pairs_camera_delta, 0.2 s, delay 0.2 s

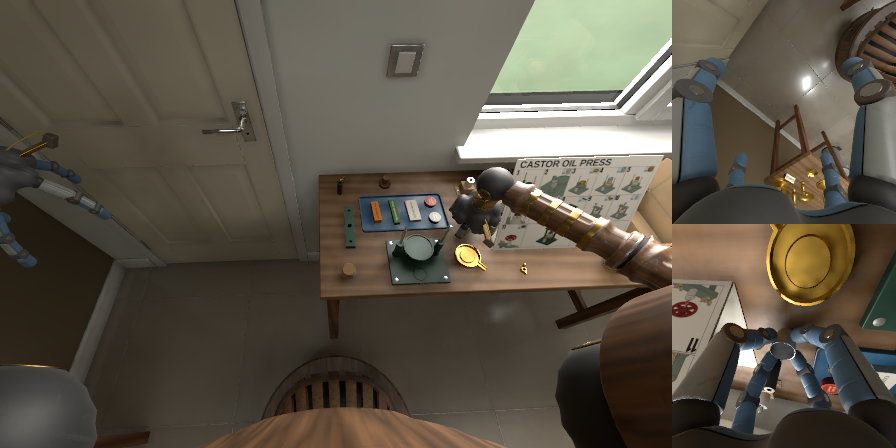R 438 3 970, 18 36 92, -74 -57 36, 33, tips 0 -27 180, 27 0 180, 0 26 180, -27 0 180. L -631 -19 649, 0 54 84, 100 -4 3, 195, tips 0 110 179, 110 0 179, 0 -110 179, -110 0 179. Base. Camera 853, 0 -54 -84

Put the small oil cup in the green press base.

R: position x=+0 y=+0 z=+1 grip=-17 thumb thumb_x=+0 thumb_y=+11 thumb_z=-6 index index_x=-17 index_y=+0 index_z=-9 middle middle_x=+0 middle_y=-15 middle_z=-8 ring ring_x=+16 ring_y=+0 ring_z=-9 | L: position x=+0 y=+0 z=+0 rotation rx=+0.0 ry=+0.0 rz=+0.0 | base forward=+0 left=+0 turn_left=+0.0
